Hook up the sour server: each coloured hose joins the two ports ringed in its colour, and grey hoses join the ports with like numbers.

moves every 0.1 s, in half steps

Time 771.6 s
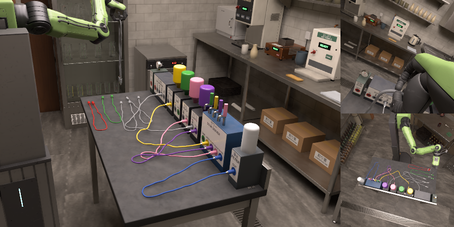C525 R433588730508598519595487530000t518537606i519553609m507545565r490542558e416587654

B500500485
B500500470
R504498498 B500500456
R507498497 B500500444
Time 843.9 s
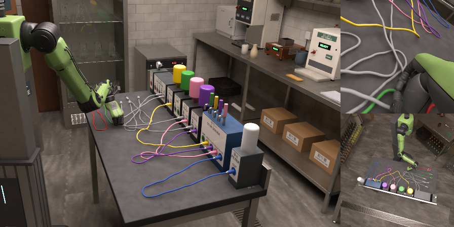C525 R437713659503598518559513420000t518537607i519552608m506545565r490542557e415655598

R497466498515492496500
R498466499514492493500
R499478497509494497500
R498492499
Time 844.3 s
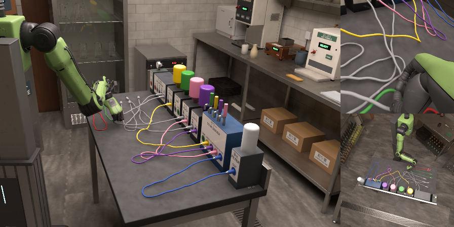C525 R437707659506596528564518425000t518537607i519552608m506545565r490542557e417655592

hold
R500500500500500500500
R500500500
hold
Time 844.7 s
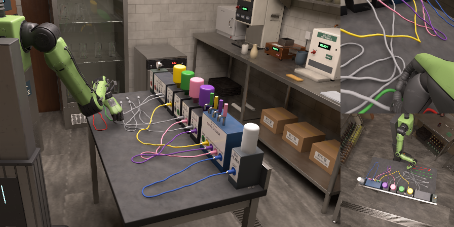C525 R437707659506596528564518425000t518537607i519552608m506545565r490542557e417655591

hold
hold
R500490500e500490500
R500474500e500474500
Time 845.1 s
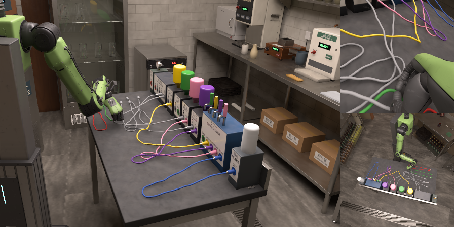C525 R437706659506596528564518425000t518537607i519552608m506545565r490542557e417654591

R500458500e500462500
R500448500e503458499
R500448500e503456499
R500452500e500456500
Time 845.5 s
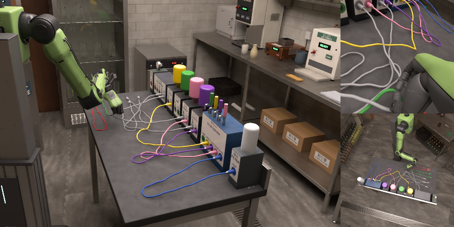C525 R437696659506596528564518425000t518537607i519552608m506545565r490542557e418645592

R501460498e498458499
R501476498e498464499
R498492499
hold
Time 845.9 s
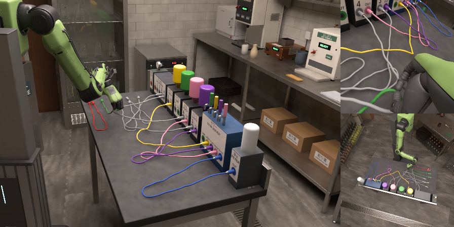C525 R437689659506596528564518425000t518537607i519552608m506545565r490542557e417638591

R500500500
hold
hold
R512480501499490497500
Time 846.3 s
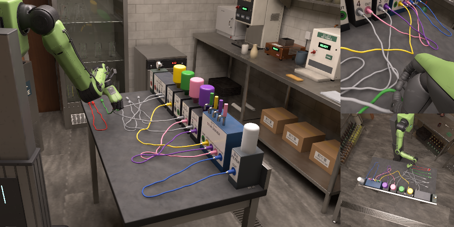C525 R437690659506596528564518425000t518537607i519552608m506545565r490542557e417638591

R528462502497480493500
R537448503494474491500
R539442502493470488500
R535450502495474489500
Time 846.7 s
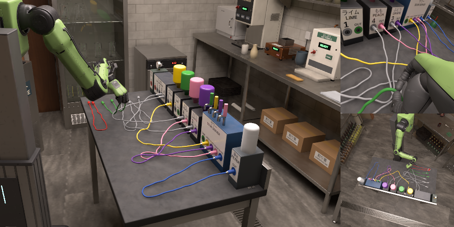C525 R444679660507596526578511438000t518537607i519552608m506545565r490542557e425634589

R526462500497480491500
R521466502497482491500
R521466502496482492500
R521466502497484491500
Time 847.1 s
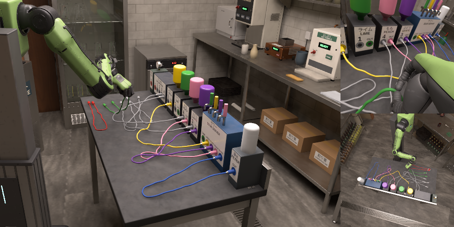C525 R450671660509597524587504450000t518537607i519552608m506545565r490542557e431630588

R522466500497486491500
R523464501497486491500
R523460501496484488500
R532446502494480484500
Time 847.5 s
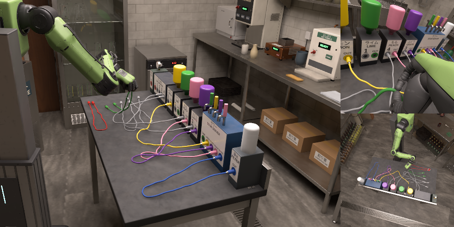C525 R455664660514596523592496461000t518537607i519552608m506545565r490542557e437626586

R541432503490476479500
R547426502489476476500
R548424503490478475500
R548424503489480473500
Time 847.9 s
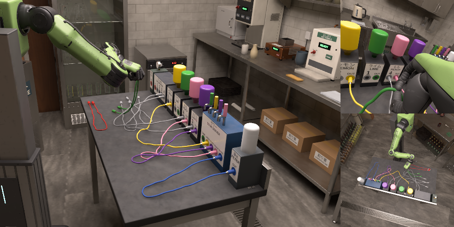C525 R465648660527594519595477478000t518537607i519552608m506545565r490542557e448615585

R545424504489484473500
R545424504489488473500
R544426503487488472500
R539426502484488473500
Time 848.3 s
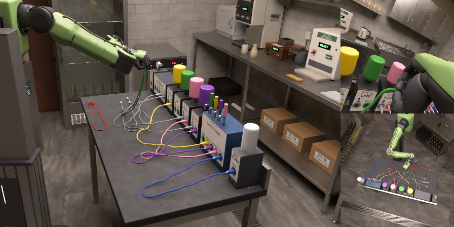C525 R476631661543589514590457492000t518537607i519552608m506545565r490542557e457600586

R532428502484488473500
R521438502483486475500
R508446503481484478500
R499454502479484481500
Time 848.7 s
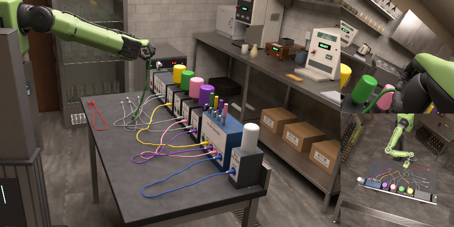C525 R482617661558581509581442508000t518537607i519552608m506545565r490542557e462586587

R496462502478484483500
R495468504476486486500
R497470505474488488500
R497474505476490489500
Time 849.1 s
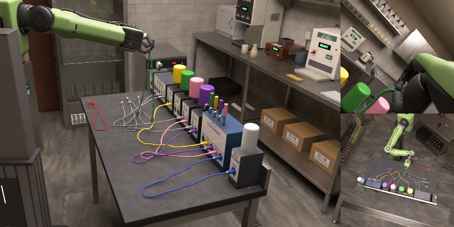C525 R481609662566575501572436528000t518537607i519552608m506545565r490542557e464579588

R498476503478490490500
R498476503478492490500
R498476503478492490500
R498478503479492491500
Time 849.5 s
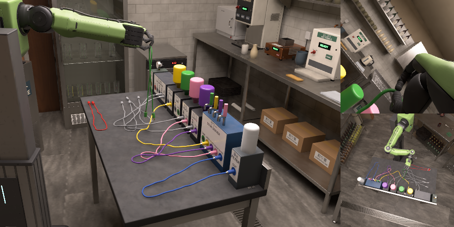C525 R481604662572569493565438544000t518537607i519552608m506545565r490542557e465575589

R498478503478494493500
R499480502480494494500
R497480501481494492500
R497480501483494493500
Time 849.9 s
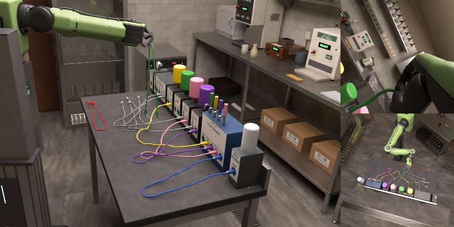C525 R481599662576564486559442556000t518536607i519552608m506545565r490542557e465574590

R499482502484496494500
R499482502484496494500
R499482502484496494500
R497484501486496496500
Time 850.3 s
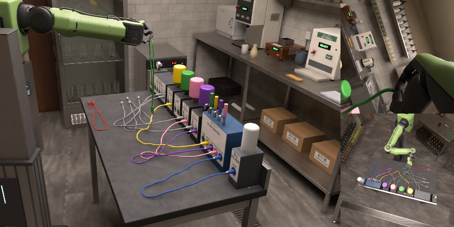C525 R481595663579559481555447565000t518536607i519552608m506545565r490542557e465573591

R497486501489496495500
R500486500489498495500
R500488500489498495500
R499490502491498496500
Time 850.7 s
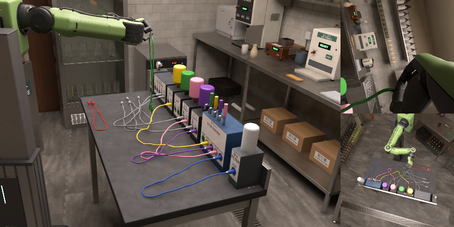C525 R481592663581554478552451570000t518536607i519552608m506545565r490542557e465573591

R499490502492498497500
R500494500494500498500
R498498499
R498498499500500500500
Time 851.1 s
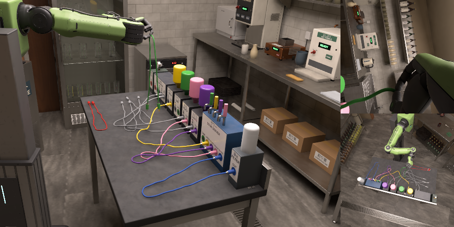C525 R481591663582552476550454573000t518536607i519552608m506545565r490542557e465573591

hold
hold
hold
hold
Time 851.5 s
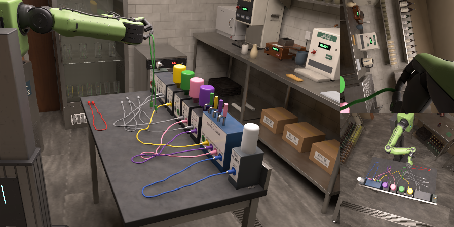C525 R481591663582552477550454573000t518536607i519552608m506545565r490542557e465573591

hold
hold
hold
hold
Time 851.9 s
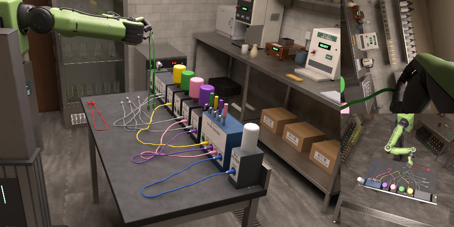C525 R481591663582552477550454573000t518536607i519552608m506545565r490542557e465573591

hold
hold
hold
R502500501502502501500
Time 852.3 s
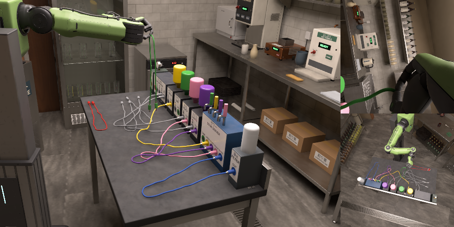C525 R481591663582552477550454573000t518536607i519552608m506545565r490542557e465573591

R508498503505504503500
R514496504511508505500
R521494504516512508500
R523496505516514508500
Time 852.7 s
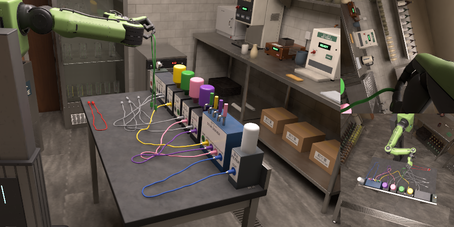C525 R484590663578557476557451566000t518536607i519552608m506545565r490542557e464575592

R520496506515512510500
R518496505513512509500
R517498504513512509500
R521496504515514510500
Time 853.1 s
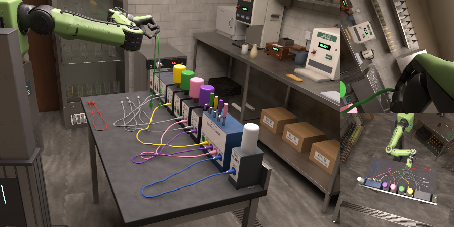C525 R488590664571566476566448555000t518536607i519552608m506545565r490542557e463580593

R527496506515516510500
R529496507514516512500
R527496506514516512500
R526496505514514512500
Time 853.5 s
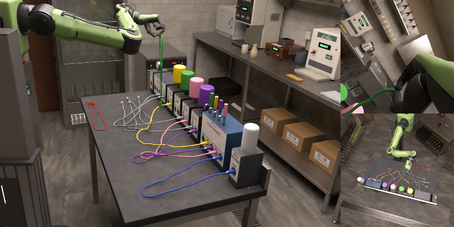C525 R494590666562575476576450540000t518536607i519552608m506545565r490542557e462584597

R526496505513514513500
R524498507512514515500
R524500507510512514500
R531498508509512516500
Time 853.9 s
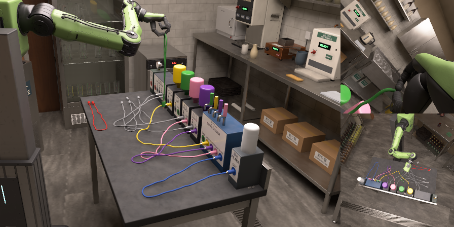C525 R499590667551583477585456527000t518536607i519552608m506545565r490542557e460587602

R536496507508512517500
R532496507507510514500
R523498505505508511500
R512500503503504507500
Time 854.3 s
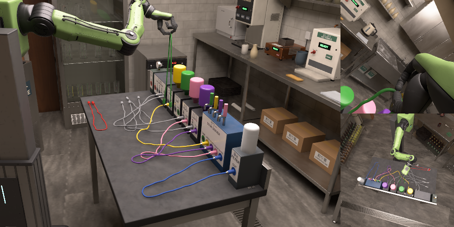C525 R506590669539590478592465518000t518536607i519552608m506545565r490542557e458587608

R506504502501502506500
R497524501494502508500
R489548498488502511500
R479568496480498513500
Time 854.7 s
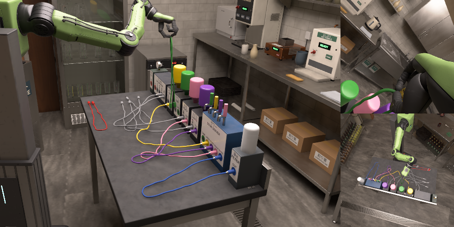C525 R506596669532591474594472518000t518536607i519552608m506545565r490542557e456589610

R471576493473494511500
R463564490476486501500
R457546486478478490500
R448540480482474483500
